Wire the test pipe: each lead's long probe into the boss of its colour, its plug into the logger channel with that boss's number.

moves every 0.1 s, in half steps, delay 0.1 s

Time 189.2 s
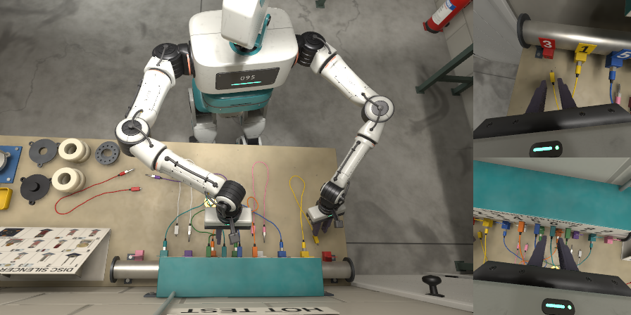C571 R513741262500593464400500502029e450683326 L611788273513590459405500469029e634698362

L508558478e477536480
L507560479503502500500e475540484
L503548485
L501536492
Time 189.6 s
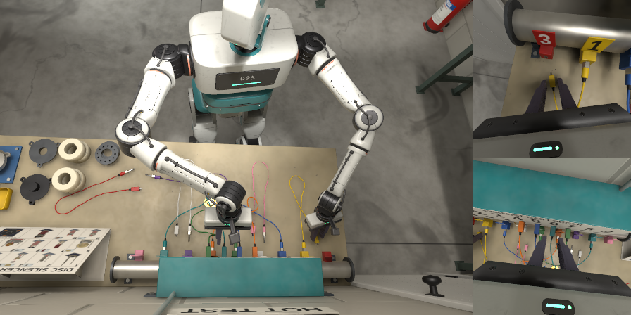C571 R513740262500593464400500502029e450683326 L613800269513591460405500470029e629705359

L500522497
L502504499497500500500
hold
L500502500500500500471
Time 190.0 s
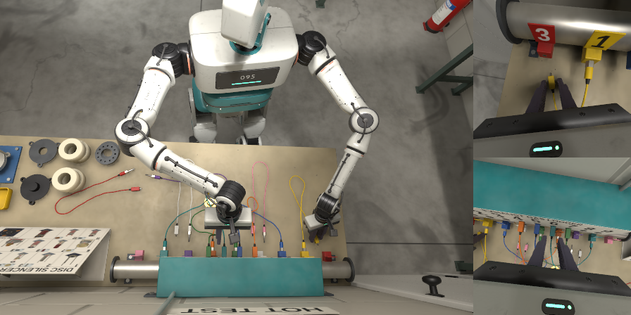C571 R513741262500593464400500502029e450682326 L613804268513590459404500470029e627708358

hold
R500500500
hold
hold
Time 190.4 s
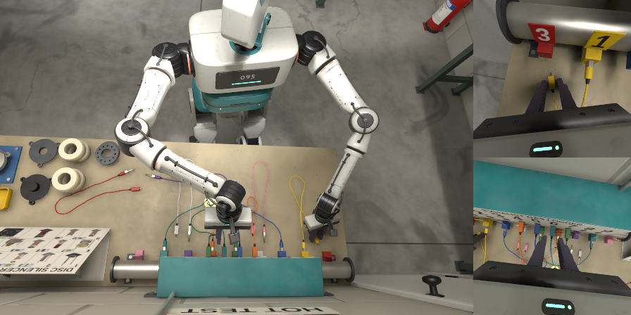C571 R513741262500593464400500502029e450682326 L612804268512591460404500470021e627708358

hold
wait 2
L501478502
L500450500
L492422499500502500500
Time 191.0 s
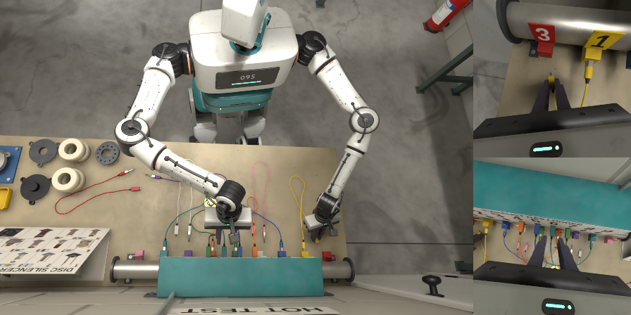C571 R513741262500593464400500502029e450682326 L613801268513591459404500470015e629705358

Re500502500 L480410500500504500500e512446506
L464408500500510500500e505446504
L447414500502514499500e497456500
L434420500500516500500e492462496
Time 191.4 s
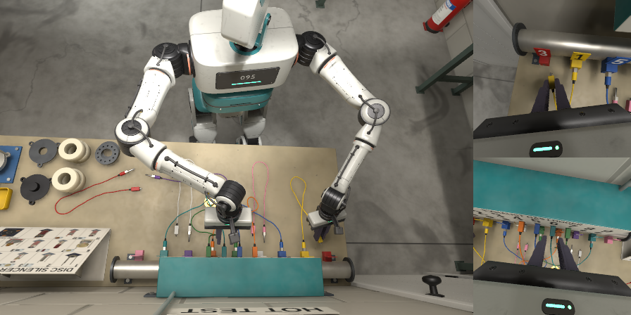C571 R513741262500593464400500502029e450683326 L608784268511590459403500474015e631697360

L429426500501518502500e485462494
L426428499501520502500e481464492
L429428500500520500500
L436436499500518500500
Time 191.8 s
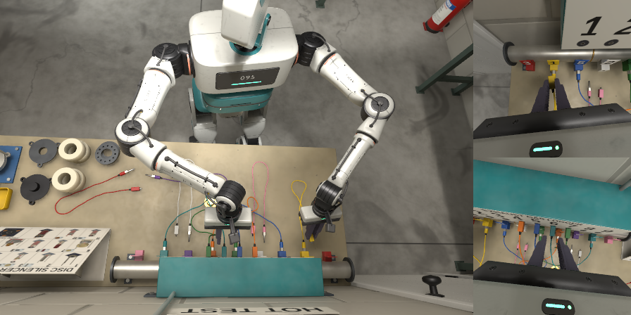C571 R513741262500593464400500502029e450683326 L593767268505591458401500488015e628688359

L446448499500514500500
L461464489500510500500
L474478482501506502500
L487492480
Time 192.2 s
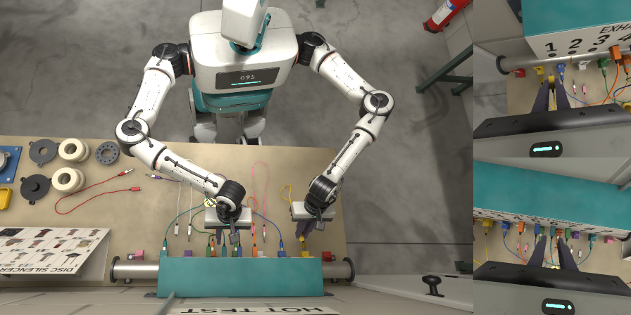C571 R513741262500593464400500502029e450683326 L581755267501591458400500499015e622684356

L497500480500502500500
L501502484
L500502490
hold
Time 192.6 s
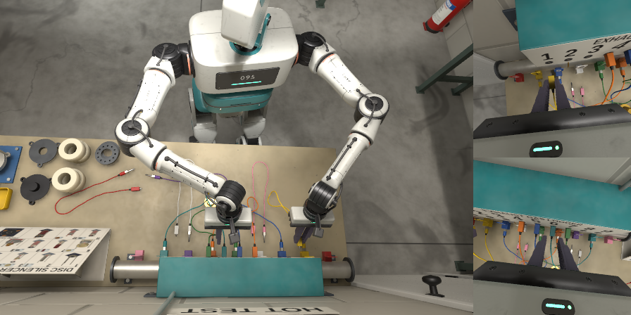C571 R513741262500593464400500502029e450683326 L580754263500591458400500500015e620685354

hold
hold
L502500483
L500500467497498500500
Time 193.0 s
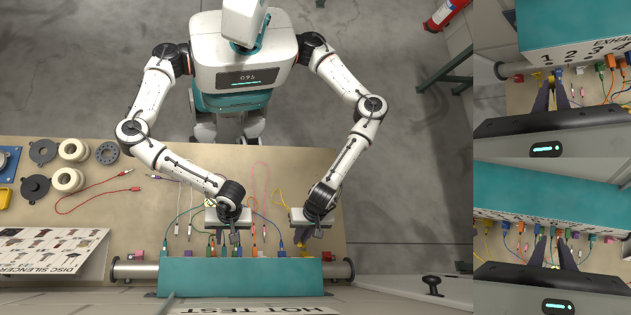C571 R513741262500593464400500502029e450683326 L580754263500591458400500500015e619685354

L498500468
L500498477
L502500480
L500500480
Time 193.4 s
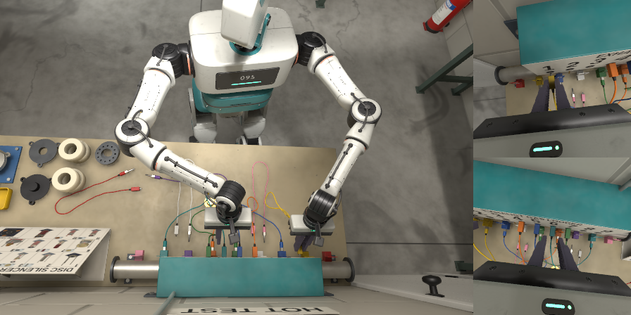C571 R513741262500593464400500502029e450683326 L580754257501590457400500500015e615687352

L500500477
L501500472
Le485498494
hold
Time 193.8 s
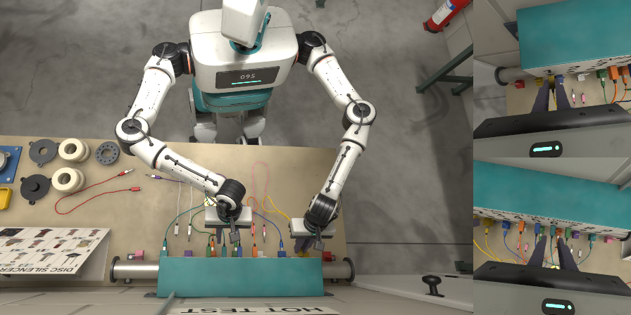C571 R513740263500593464400500502029e450683326 L580754255501591460400500500015e610688350

hold
L501500482
hold
hold
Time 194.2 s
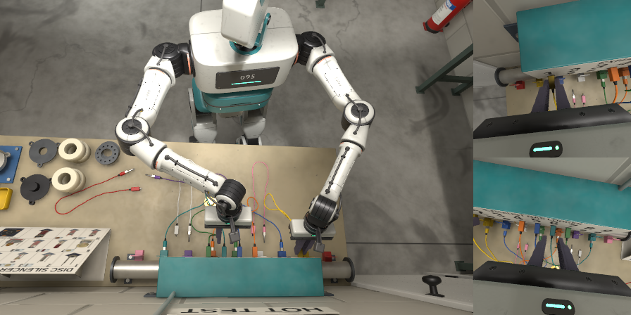C571 R513740263500593464400500502029e450683326 L580754255501591459400501500015e610687350

L501500479
L500500474
hold
hold
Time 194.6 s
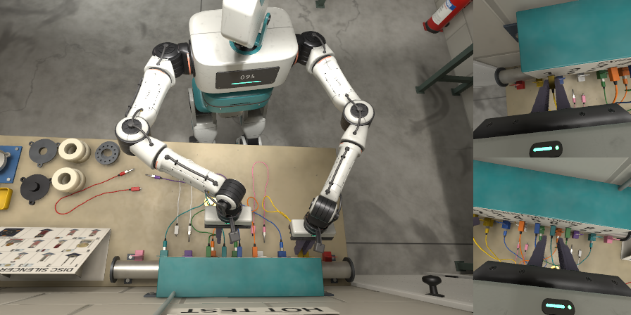C571 R513740263500593464400500502029e450683326 L580754255501592460400501500015e610688349

L500500480
L500500490
L500500497
L498500501
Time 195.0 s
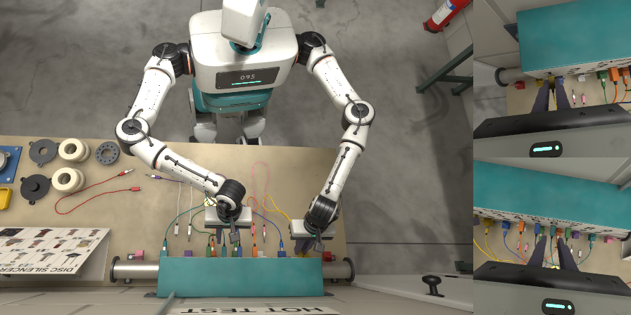C571 R513741263500593464400500502029e450683326 L580754255501591459400501500015e611687350

L500500503
hold
hold
L500500503501500502514
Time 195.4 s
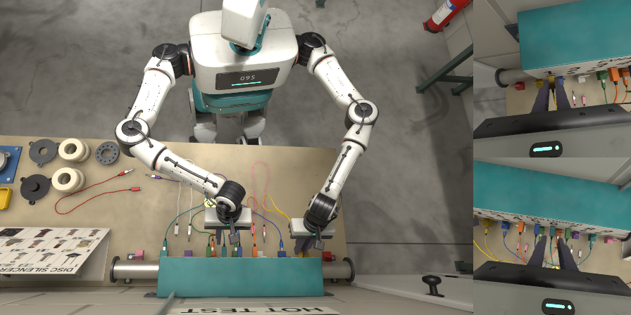C571 R513741262500593464400500502029e450683326 L580754255500590457400500500015e613687351

hold
hold
hold
L500492503
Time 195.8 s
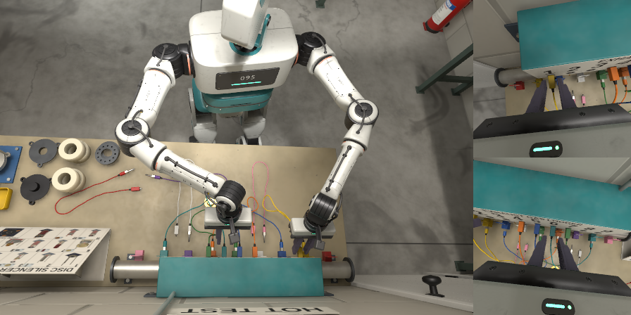C571 R513741262500593464400500502029e450683326 L580755255500590457400500500029e613687351

L500472513
L500454523
L499450528
L496462531
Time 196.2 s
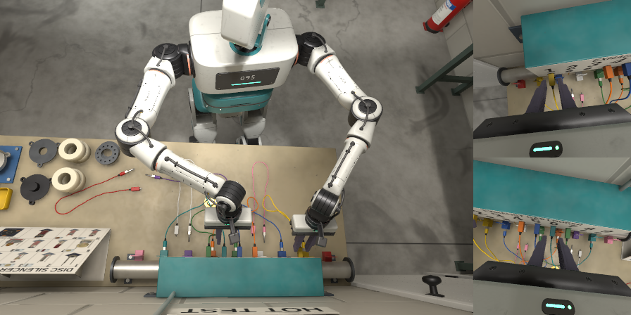C571 R513741262500593464400500502029e450683326 L580747259500590457400500499029e617682354

L486486528502502499500
L475514527e504490505
L464544528500504500500
L455564533500506500500
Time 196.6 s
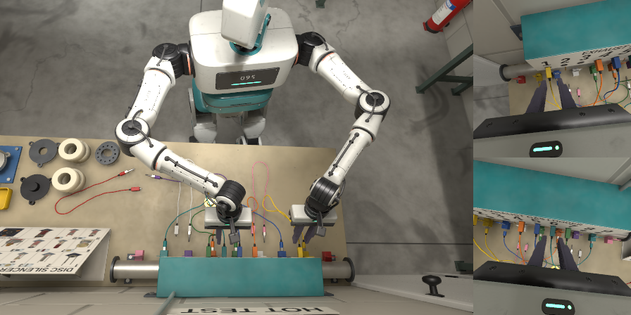C571 R513741262500593464400500502029e450683326 L576747265500590457400500501029e619680355

L447576536500506500500
L441580538500506500500
L441582541500506500500e485522487
L442580540500506500500e482524486
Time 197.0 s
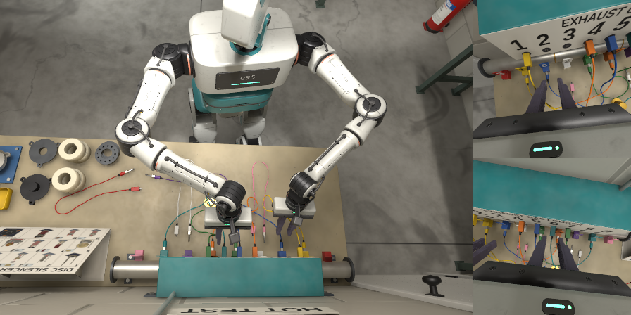C571 R513741262500593464400500502029e450683326 L565761272498590457400501505029e618685353

L445576537501506502500e478528484
L453570531501506502500e479530486
L470560520e480528488
L481550512
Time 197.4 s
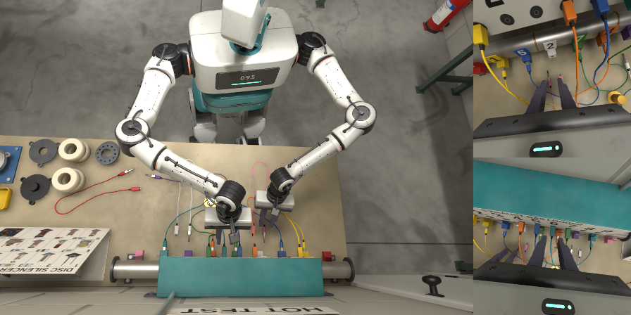C571 R513741262500593464400500502029e450683326 L554778280496590457400500509029e613690350

L494536505
L498524501
L500514500
L502508499
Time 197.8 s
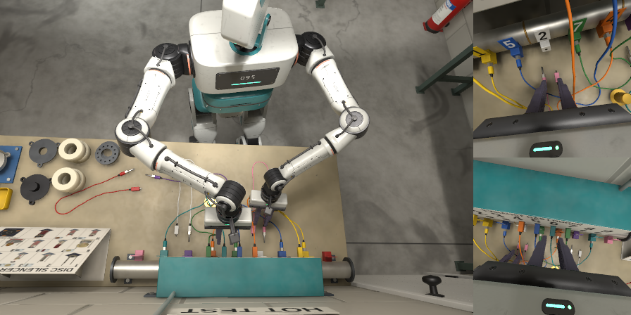C571 R513741262500593464400500502029e450683326 L551787282496590458400500509029e611696349

L502504499
hold
hold
L499514493500504500500
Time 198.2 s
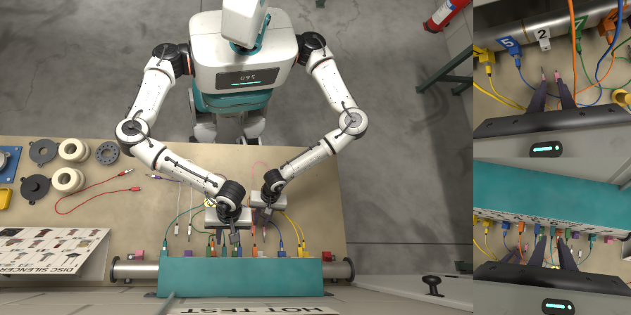C571 R513741262500593464400500502029e450683326 L552788282496590457400500510029e611696349

L498530484500508500500
L495542481
L497546482
L492540486
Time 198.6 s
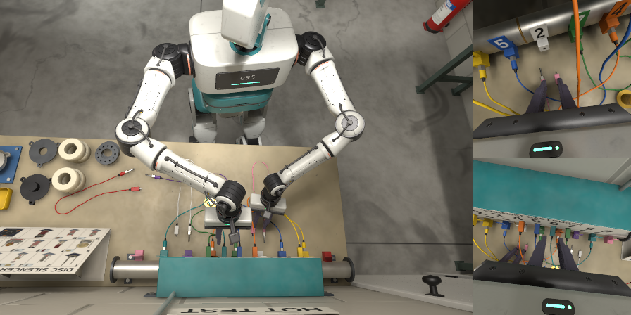C571 R513741262500593464400500502029e450683326 L551793279495591458401500513029e609700348

L490528490e481516495
L482516496e477506493
L480512500
L487516503
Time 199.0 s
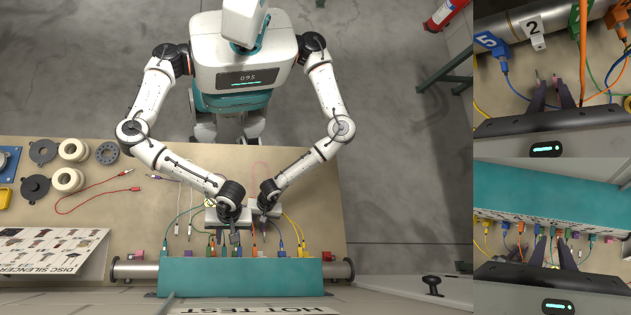C571 R513741262500593464400500502029e450683326 L548800277494590458401500513029e603705346

L496522501
L500516500
hold
L500500500
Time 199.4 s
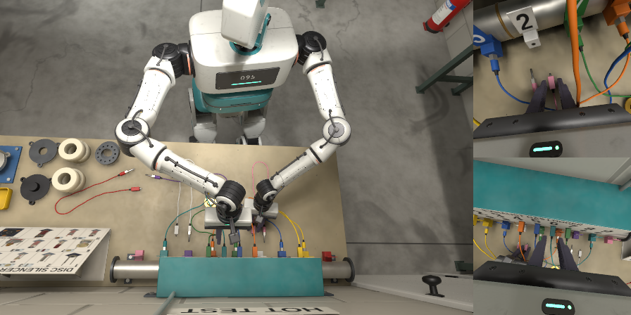C571 R513741262500593464400500502029e450683326 L547804277495590458401500513029e602707346

L500500500500500500471
hold
hold
hold
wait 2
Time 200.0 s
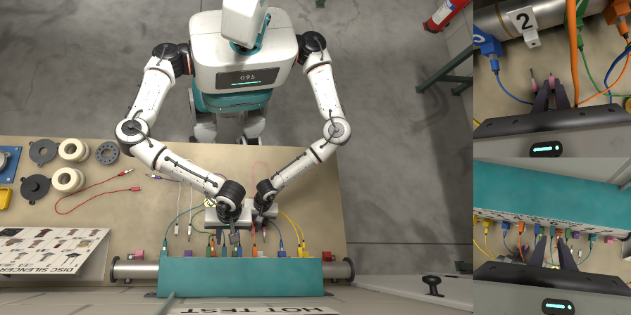C571 R513741262500593464400500502029e450683326 L547804277495590458401500513015e603707346

hold
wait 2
L505486481
L512472463
L513458462
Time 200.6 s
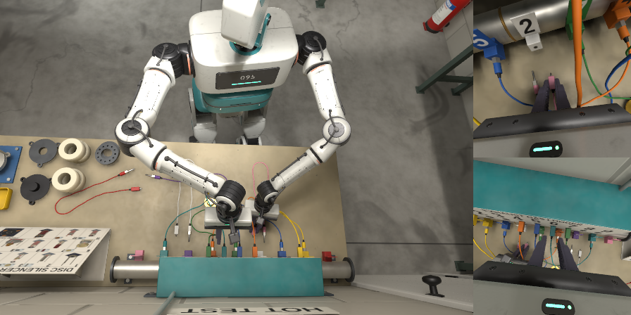C571 R513741262500593464400500502029e450683326 L548802274495590458401500513015e602707346

L512446470
L508428478e508460501
L506414488e508448501
L502406493e512444506
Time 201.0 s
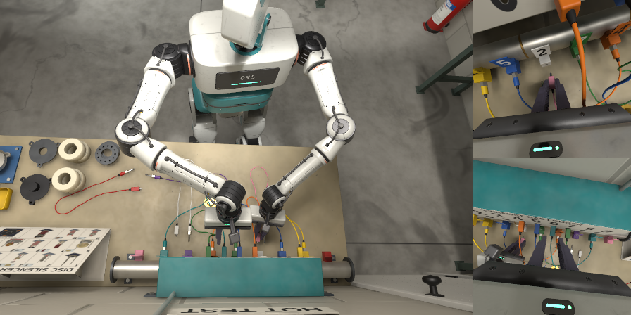C571 R513741262500593464400500502029e450683326 L550786268494590457401500513015e604699346

L504402495
L505408496
L510418500
L524436514
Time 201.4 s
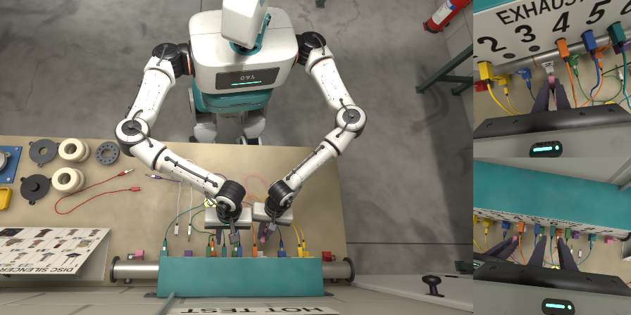C571 R513741262500593464400500502029e450683326 L551766267495590457401500513015e607689348

L539454528500498500500
L556478540500496500500e559474530
R504502502 L568496548502496499500e568480538
R519514511 L577504557503494500500e574486546
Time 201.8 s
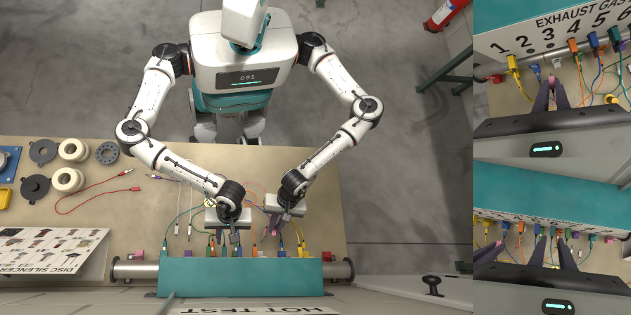C571 R513741262500593464400501502029e450683326 L561759274495590457401500511015e615684352

R540528522500502500500 L582504560501494502500e576490552
R561542533498504501500 L585504558500494500500e575496558
R576550542497504500500 L589506555502494499500e572502563
R581556546497504500500 L594508546e566506565
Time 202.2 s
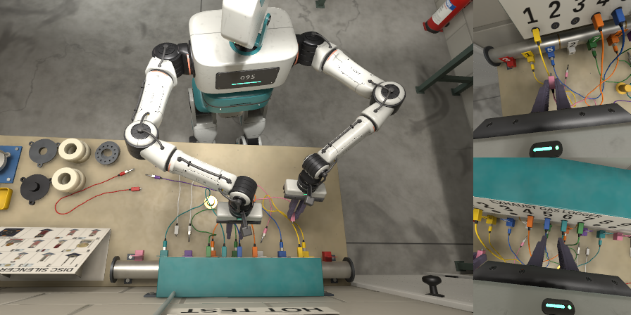C571 R526750269499593463400500504029e459685324 L582760288497590457400500506015e637682368

R581556546497504500500 L598504538502496499500e560508567
R580560544496502501500 L600506531502494499500e551508566
R577564541496502501500 L601506523500494500500
R573570539497504500500 L603504512500494500500
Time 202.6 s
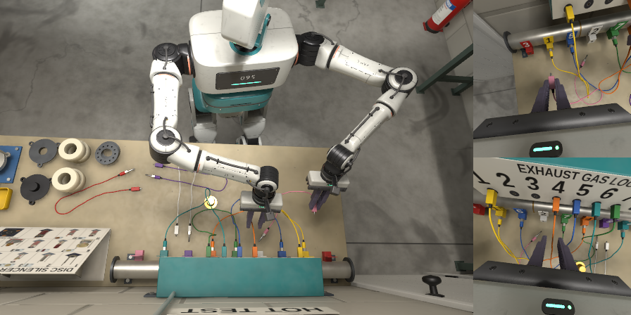C571 R542761277497592461400499506029e470689324 L601761295498590457400500503015e646683379

R567574537497504500500 L601506506502494499500
R556572530497502500500 L591504503502494499500
R546566523496502498500 L577502501e514508527
R531556507 L556502500500496500500e509500521
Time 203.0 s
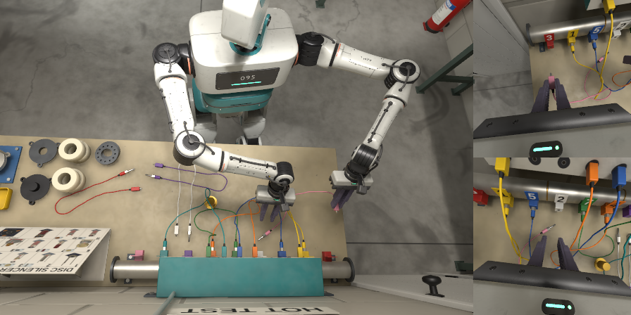C571 R555777284496591459400499509029e485699325 L622762296500590457400500499015e653688390

R517548492 L539502498
R509536485 L520502500
R502522486500500500500
R499512488
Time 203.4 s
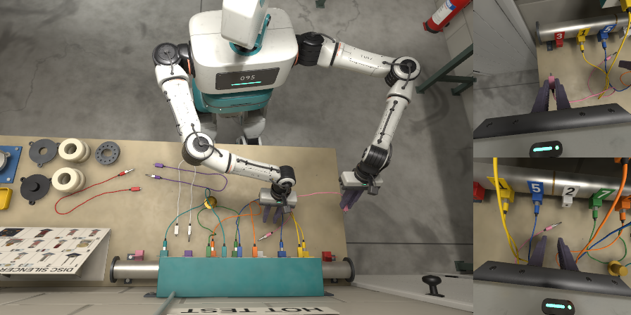C571 R559786283496591458400500510029e491706327 L629763296500590457400500498015e655688393

R499508493
L500500500
hold
hold
R498512484500502500533
